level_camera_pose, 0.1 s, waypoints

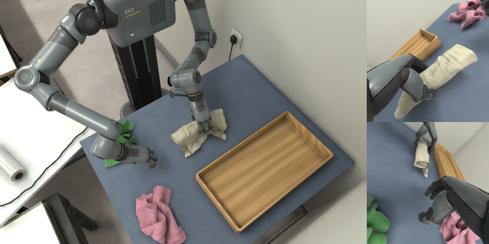R -181 1060 435, 1 100 1, 99 -1 12, 50, tips 17 14 124, 27 80 125, 6 80 124, -16 81 121. L 50 1060 596, 0 100 -1, -46 1 89, 43, tips 17 -18 124, 26 -78 125, 6 -77 125, -15 -76 121. Base. Camera 1938, -1 87 50, 100 1 0
R455765359501600501599499512050t500500500i500500500m500500500r500500500 L512765399500600499454501589043t500500500i500500500m500500500r500500500 B500500500

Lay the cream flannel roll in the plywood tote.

R455765359501600501599499511050i500501500 L514764399500600499454501589029t502478495i499512498m500507499r500504499
